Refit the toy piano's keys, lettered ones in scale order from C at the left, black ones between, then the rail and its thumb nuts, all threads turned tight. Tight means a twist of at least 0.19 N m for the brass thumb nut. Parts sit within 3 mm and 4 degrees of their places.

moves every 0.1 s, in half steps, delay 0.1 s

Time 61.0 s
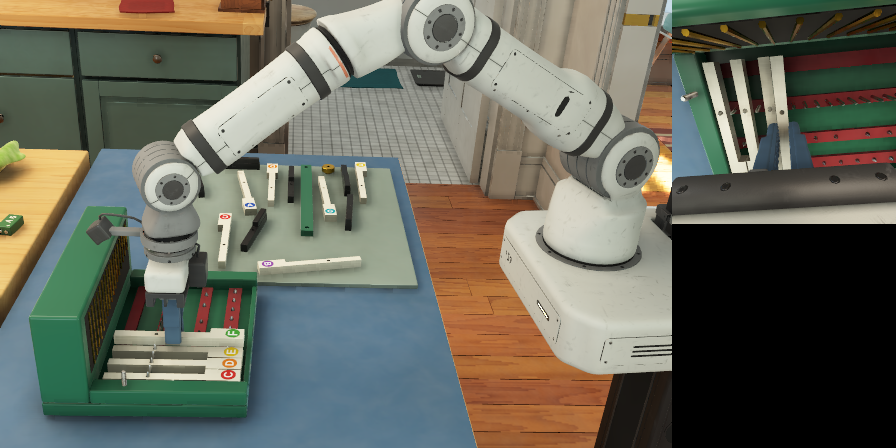C528 R454661470499600501495499600011e530559501

R500510500
R500506500
hold
hold
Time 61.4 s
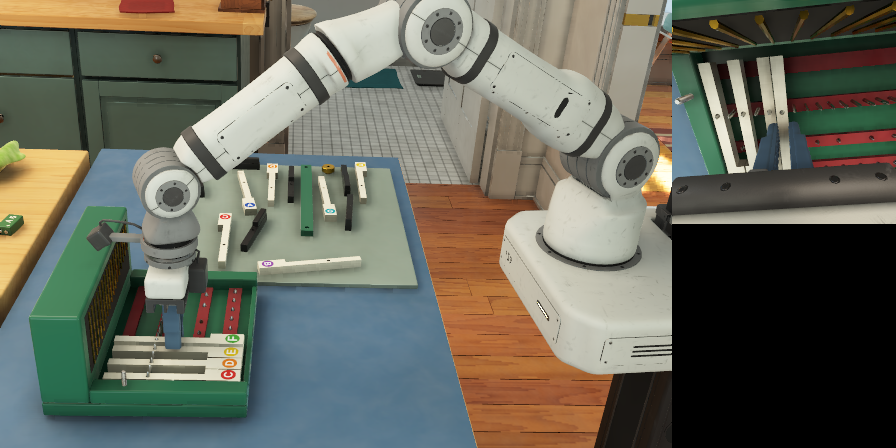C528 R454663470499600501495499600011e529560501

R502500500500500500510
R502500500500500500508
hold
R500500500
R500496500
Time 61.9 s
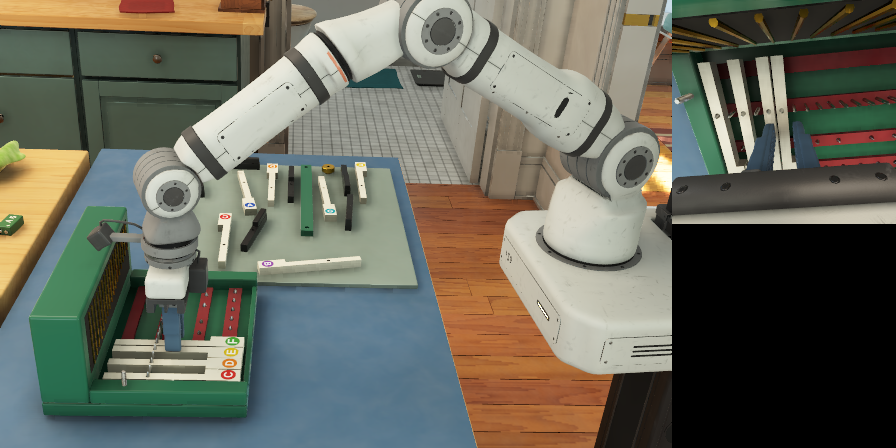C528 R454663470499600501495499600019e529560501

R500480500
R502460504
R507450520500504500500
R514454543500510500500
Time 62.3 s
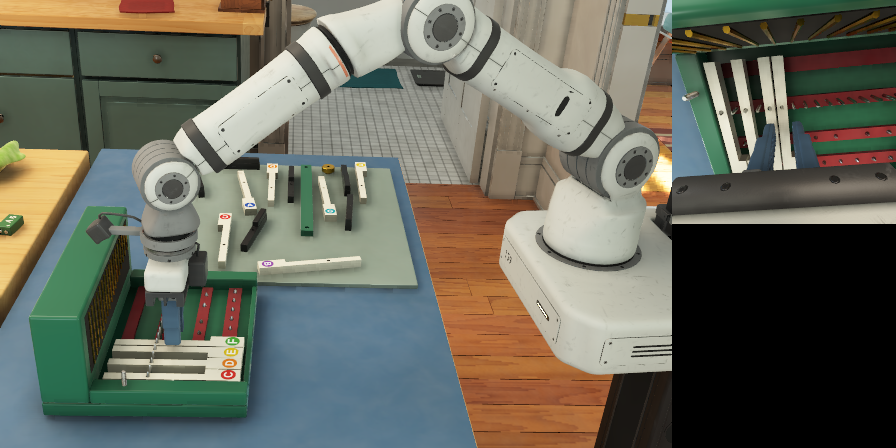C528 R454659470499600501495499600019e530558501

R525472573500518500500
R534488600500526500500
R541498616500532500500
R543500622500536500500
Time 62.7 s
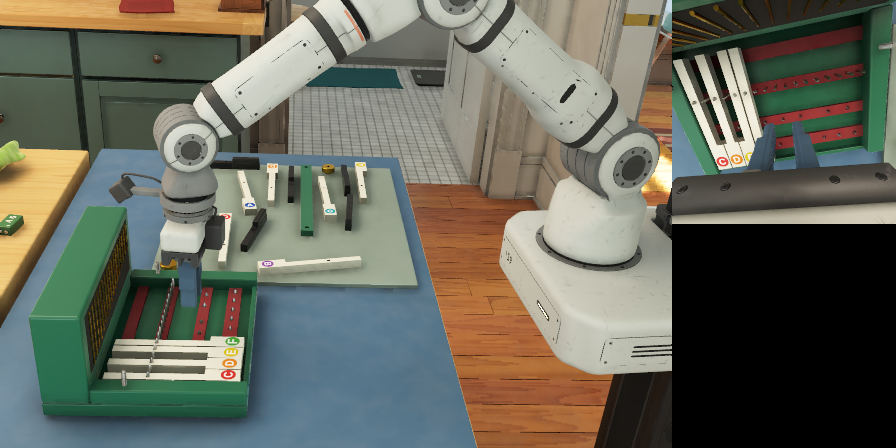C528 R459653484499600501507499600019e535548509

R543500624500540500500
R543500624500542498500
R545502624500544498500
R545502624500546500500
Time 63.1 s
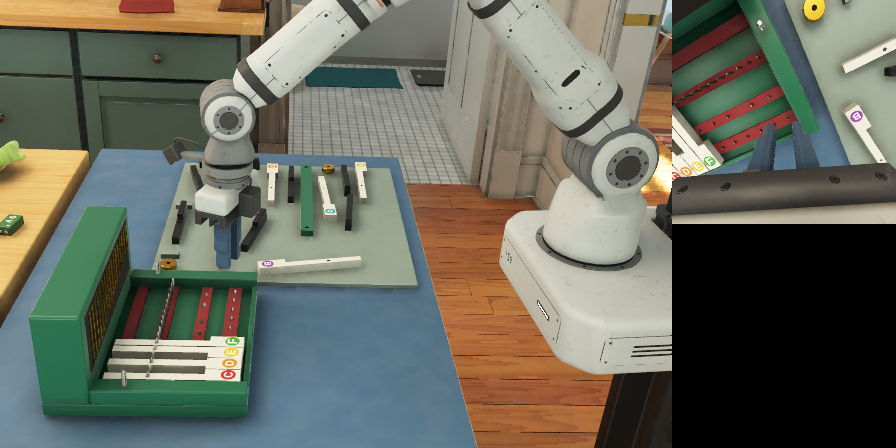C528 R469653510499600500535500594019e541539522

R543500624502546500500
R543500624502546498500
R543500624500548498500
R543500624500548500500
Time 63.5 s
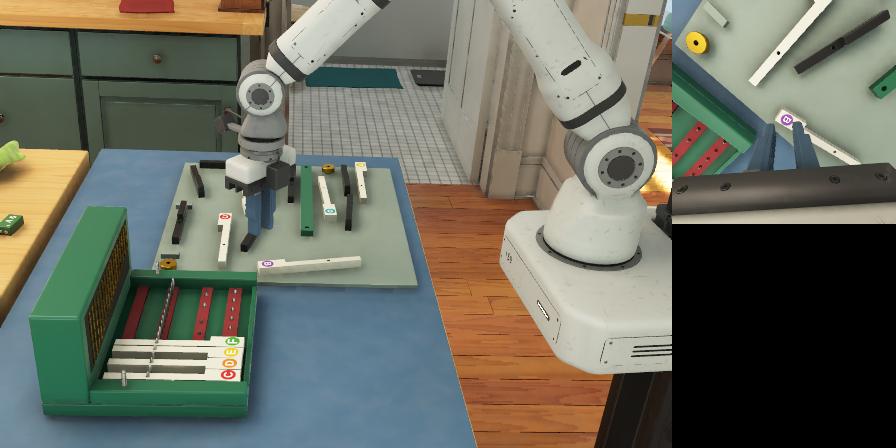C528 R478653536500600500564500577019e547533535

R545500624502546500500
R545502624502544498500
R543502624500542500500
R543502626500542500500
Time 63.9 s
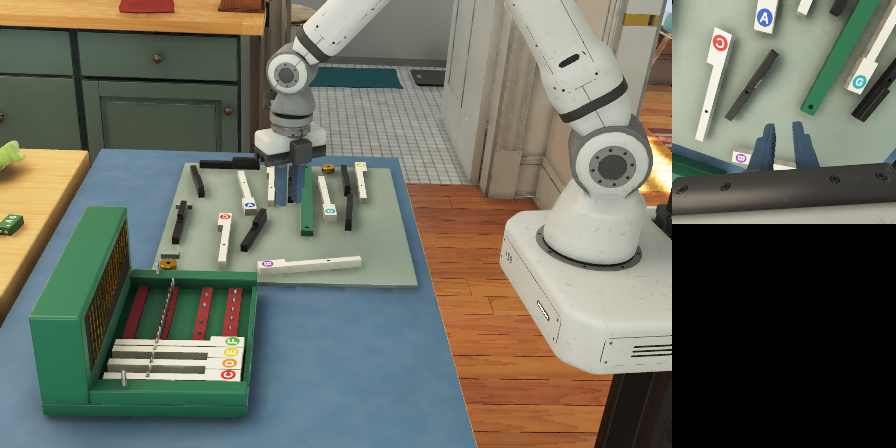C528 R488654562500600500586500551019e552530547

R543500624502538500500
R541502620502534498500
R535510604502528498500
R528520581502522500500
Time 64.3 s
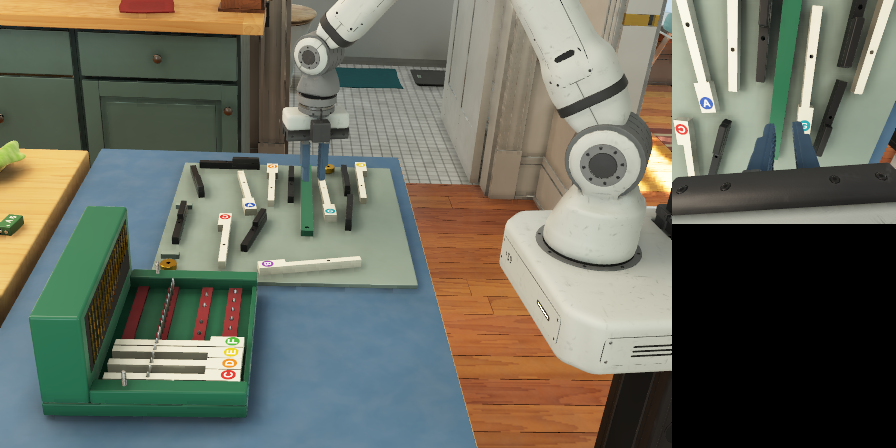C528 R497654587500600500597500525019e556531559

R518532549502512500500
R509536524500506500500
R502526508
R500510502502502500500
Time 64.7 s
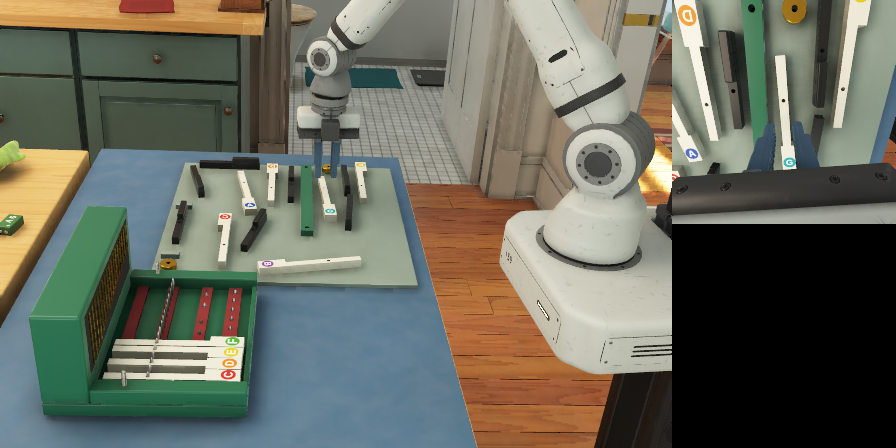C528 R502660599500600500599500514019e555534566

hold
hold
R500518498
R502534498
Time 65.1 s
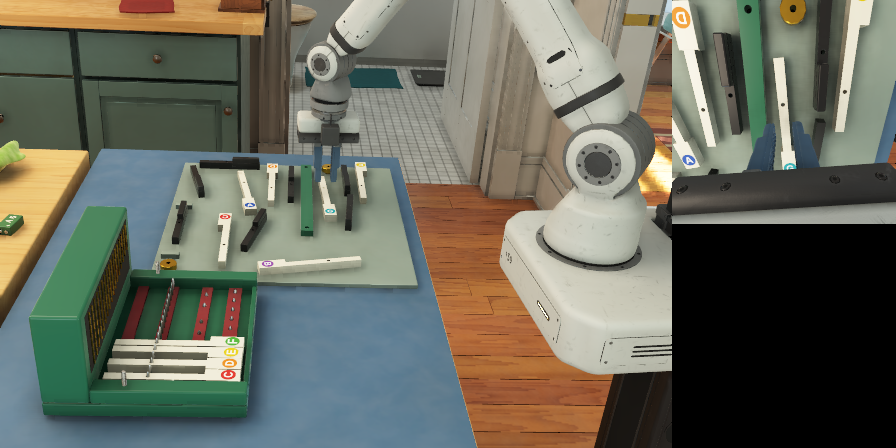C528 R502661599500600501599500513019e555534566

R502540498
R500532500
R500518500
hold
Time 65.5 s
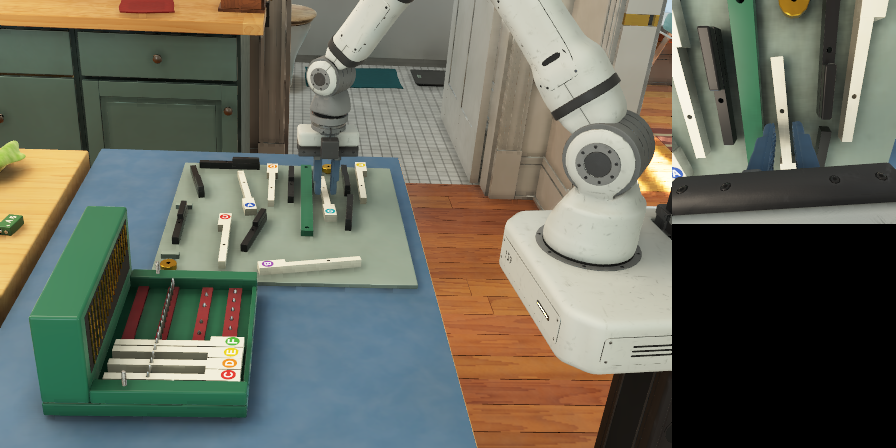C528 R502668599500600501599500513019e551538568

hold
hold
R500500500500500500481
hold
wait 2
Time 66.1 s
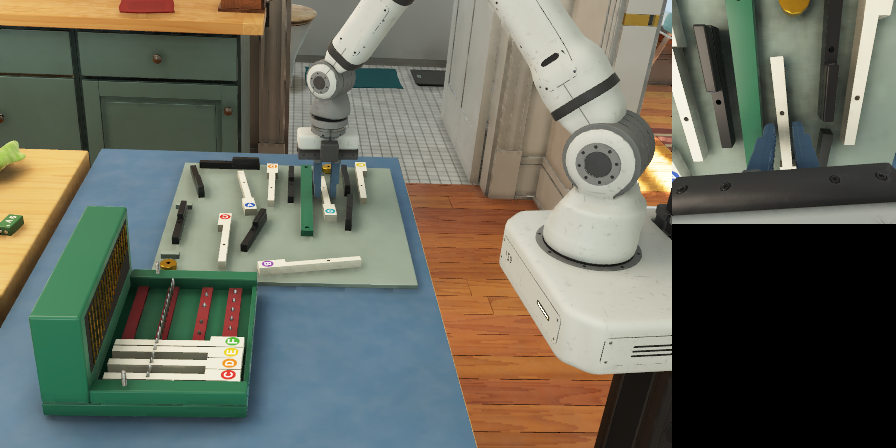C528 R502669599500600501599500513019e551538569

hold
hold
R500488500
R500468500
R498442494500498500500
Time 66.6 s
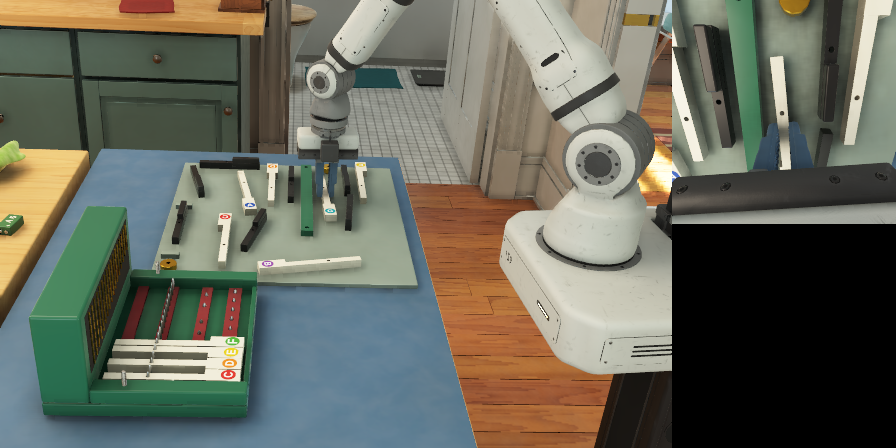C528 R502669599500600501599500513011e551538568

R497422484500494500500
R488426461500488500500
R477448431498480500500
R468474405498470498500
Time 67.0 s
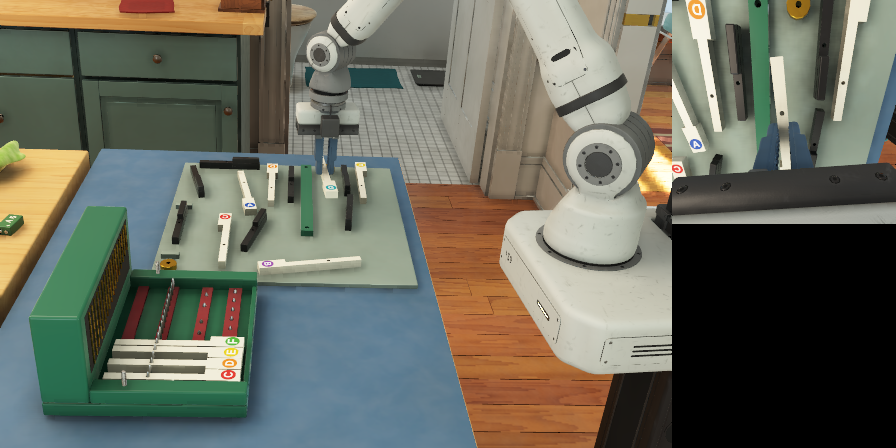C528 R501655595499600501598500517011e558531562

R461490388500464498500
R459498378500458500500
R459500376498454500500
R459500376498452500500
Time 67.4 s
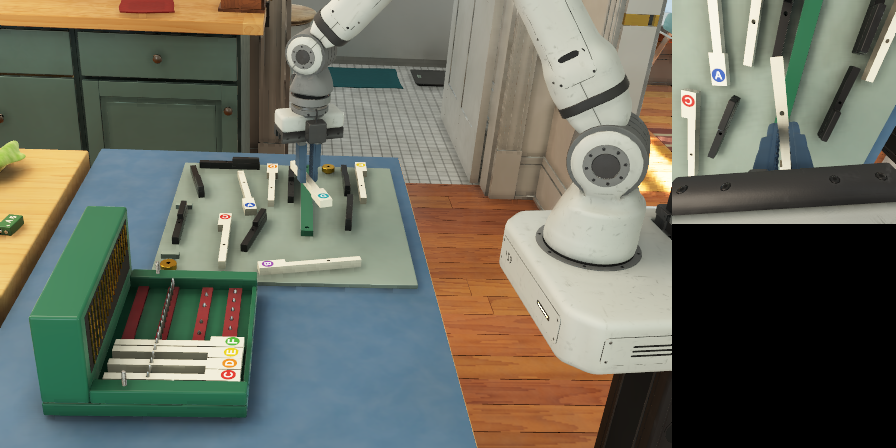C528 R493651573500600501591499542011e556529551

R459500376498450500500
R459500374500448502500
R459500376500448502500
R457500376498448500500
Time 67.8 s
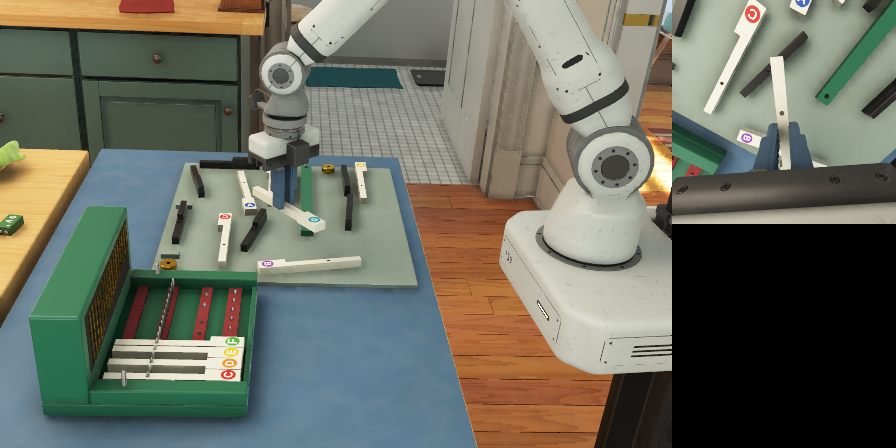C528 R484651547500600501570499571011e552530539

R457500376498448500500
R459500376498448500500
R461500376500450500500
R459500376500454500500
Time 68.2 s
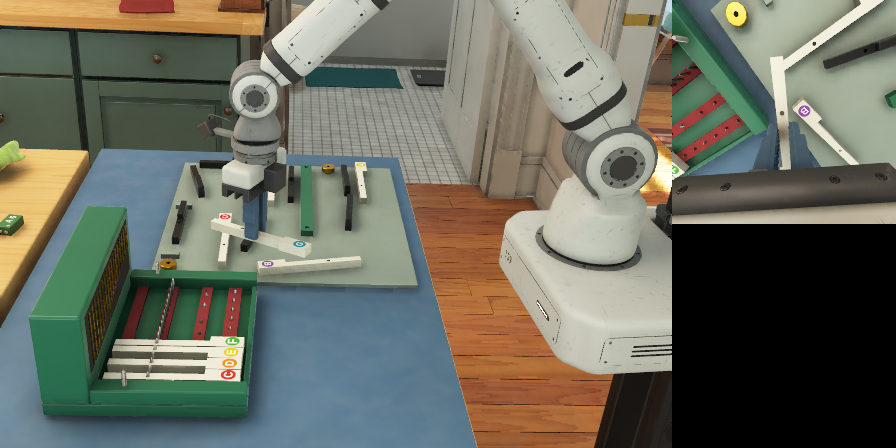C528 R475651521500600501538499592011e546534528

R459500376498458502500
R459500378498460502500
R461500380498464500500
R461506394500474500500
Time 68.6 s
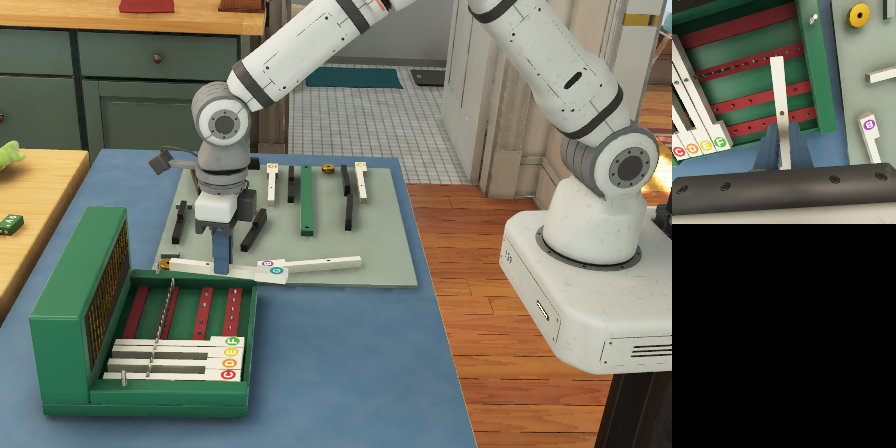C528 R466651495499600501507499600011e540541515

R460516418500486500500
R462526448
R465532474
R474526491
